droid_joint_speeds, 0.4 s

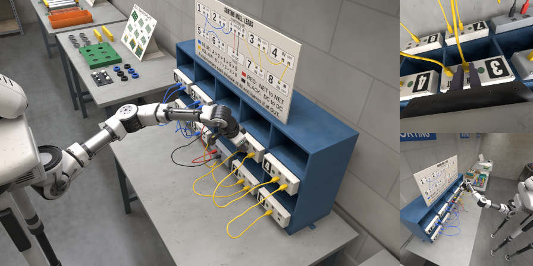R joints -20 104 84 68 -79 -80 -49, 945 -159 275, 50 -1 -87, 1 100 0, 14. Torso joints 606. Base. Camera 279 -976 1173, 39 68 -62, 87 -50 0

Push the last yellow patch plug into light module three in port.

[0.07, -0.03, 0.01, -0.15, 0.04, 0.05, 0.08, 1.00, 0.000, -0.001, 0.000, 0.000]
